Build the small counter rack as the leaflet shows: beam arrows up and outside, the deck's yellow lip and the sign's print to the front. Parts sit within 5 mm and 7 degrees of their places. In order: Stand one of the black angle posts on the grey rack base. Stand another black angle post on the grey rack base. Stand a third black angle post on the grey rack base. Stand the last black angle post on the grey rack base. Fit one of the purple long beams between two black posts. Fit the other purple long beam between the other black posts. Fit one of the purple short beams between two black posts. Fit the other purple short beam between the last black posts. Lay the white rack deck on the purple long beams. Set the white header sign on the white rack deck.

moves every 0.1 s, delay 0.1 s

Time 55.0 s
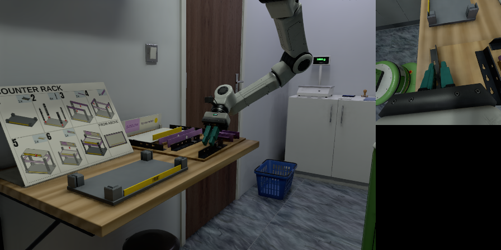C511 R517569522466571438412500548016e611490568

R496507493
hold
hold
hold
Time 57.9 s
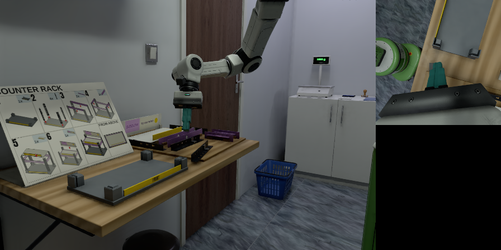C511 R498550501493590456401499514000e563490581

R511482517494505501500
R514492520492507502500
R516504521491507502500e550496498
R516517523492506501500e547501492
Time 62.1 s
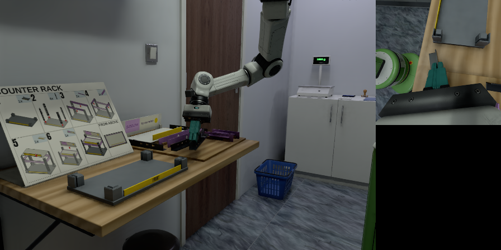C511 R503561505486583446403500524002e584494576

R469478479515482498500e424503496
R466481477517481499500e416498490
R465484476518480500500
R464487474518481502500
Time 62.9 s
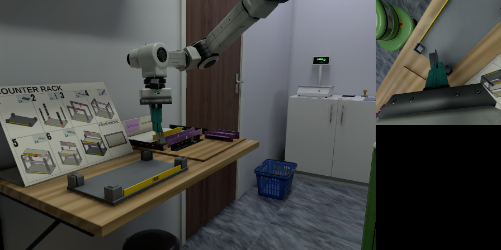C511 R473549484503600493405501469002e516486563

R458500461521483510500e443477434
R458503460521483512500
R458505459520484513500
R459505459519485515500
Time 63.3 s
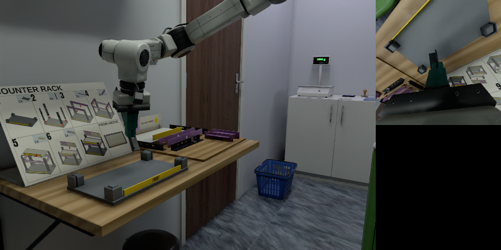C511 R452550465484595525417501444002e487474527

R459506457519485516500
R460507458518485517500
R462507459517485518500
R467506464516486518500
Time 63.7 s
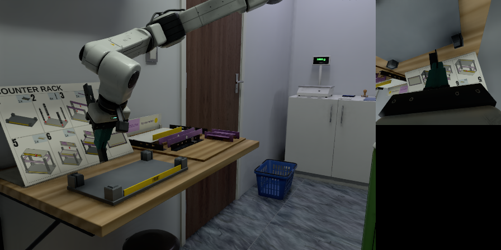C511 R435553447456579542431500428002e484469494

R473505471513487516500e514494439
R481505481509489513500e513495455
R487504491506492510500e510499474
R494503497504495506500e506502488
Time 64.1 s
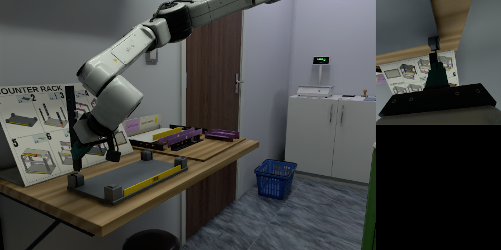C511 R427555438437564544442500418002e489468476

R497501500e502501496
hold
hold
hold
hold
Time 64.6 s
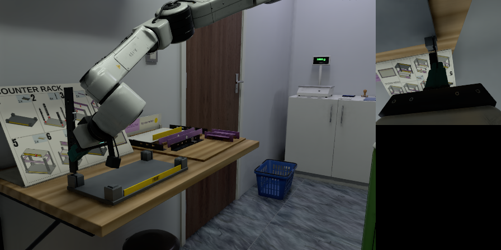C511 R426556438434561544445500417002e490469472

hold
hold
R501499501
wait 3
R500500500
R501502499
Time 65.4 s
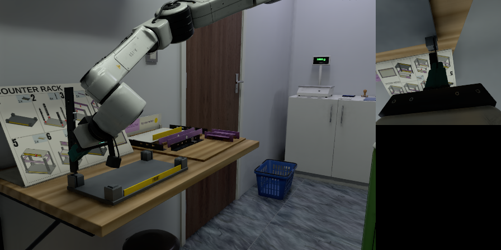C511 R426556438434561544445500417002e490468473

R501504499
R501505499
R500505500
R500505500
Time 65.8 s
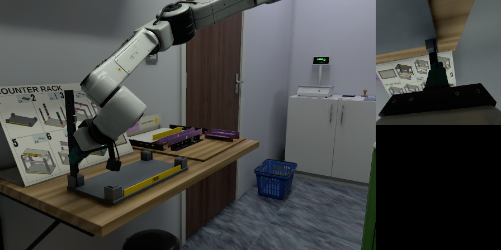C511 R426558438434560544445500417002e491470471

R500506500
R501506499
R502506498e503502494
R502506498e504500493
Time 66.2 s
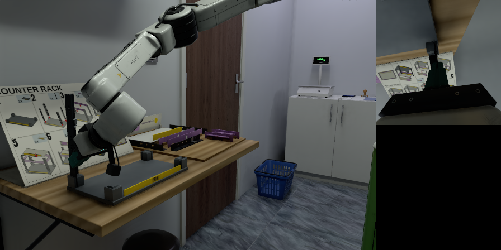C511 R426560438433560545445500417002e493472469

R502506498e504501493
R502505498
R501505498
R501506498
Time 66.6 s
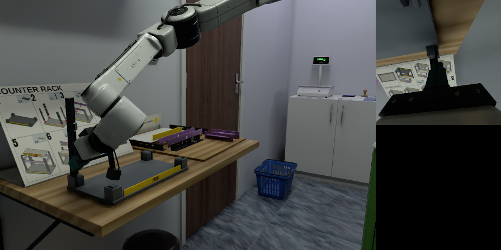C511 R426562438433560545444500417002e495472467

R501506498
R501506498
R501504498
hold
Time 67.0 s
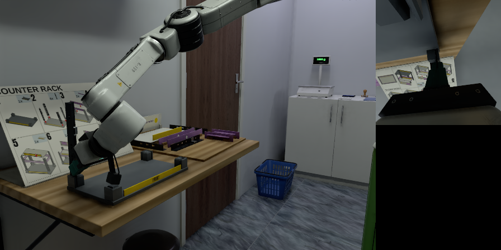C511 R426565438434560545444500417002e497474466

hold
R500499500500500500500
hold
hold
hold
R500500500500500500514
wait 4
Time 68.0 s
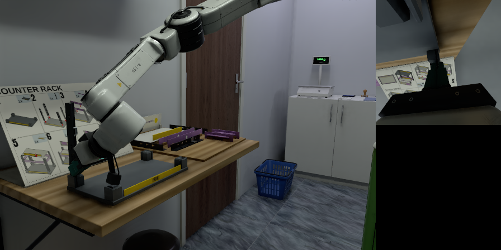C511 R426565438434560545444501417014e497475465

hold
hold
hold
hold
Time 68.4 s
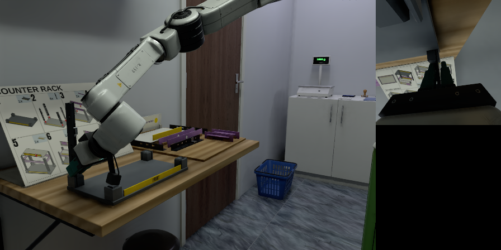C511 R426565438434560545444501417016e497475465

hold
R507495495
R513489490
R518484489499500500500
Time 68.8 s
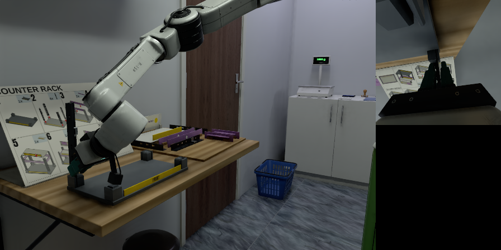C511 R428564437434560545445501417016e497474465

R522483491499501499500
R526484501498505496500
R529486514495509493500
R532490530492513490500
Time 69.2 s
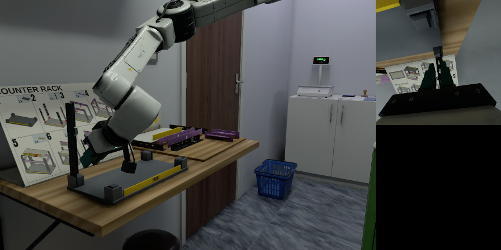C511 R438557435438564545441500419016e491468469

R534495541490517488500
R533498549487519487500
R532500553486520487500
R531501554485521487500e496505580
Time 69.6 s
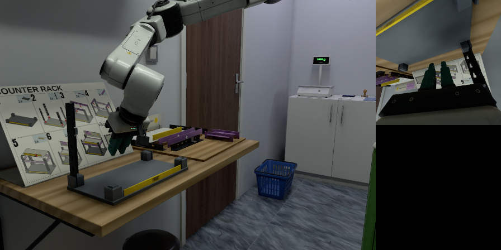C511 R452555453461580545424499436016e482463492

R530501553484521488500e505508584
R529501553482521490500
R528500552481521491500
R527499552481520492500
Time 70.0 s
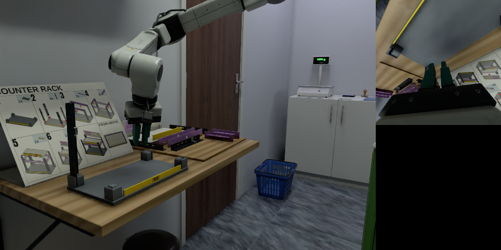C511 R466555478489595528406500465016e486466536

R526499551480519494500
R525501551480519495500
R524502551480518496500e569509574
R523503550480517498500
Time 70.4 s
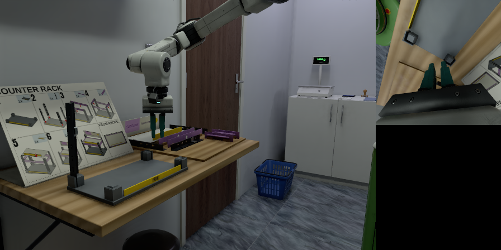C511 R476555497499600504401500489016e502467563

R523504551480517500500
R521505551481516501500
R520506551481516502500
R520507551480516503500e590511518
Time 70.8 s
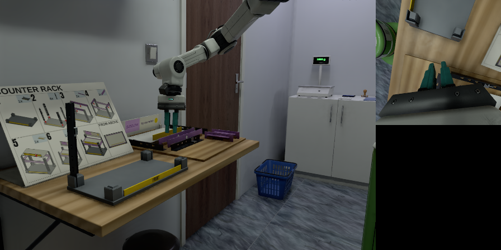C511 R485557519496597475401500513016e537470587

R519507552480516504500e589516505
R518507551481516506500e582520492
R516507548481516507500e572524482
R513507540483514507500e555526476
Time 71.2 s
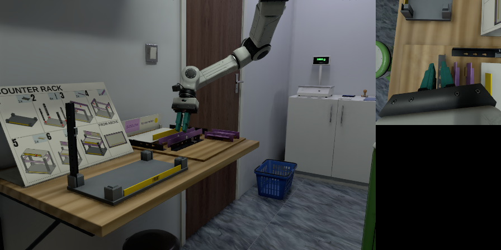C511 R494560543478583449408500539016e581479587

R509507530486512507500
R504506518490509506500
R501504509493507504500
R500502503
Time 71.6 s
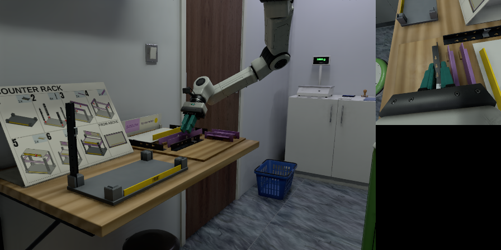C511 R497563552463571440415500552016e593488578

hold
hold
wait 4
R500499499
hold
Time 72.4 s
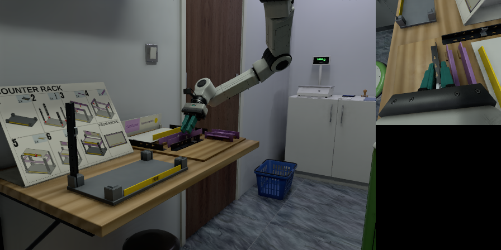C511 R497563552463571440415500553016e593488578

R500500499
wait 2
R498505495
R495510490
R493513488
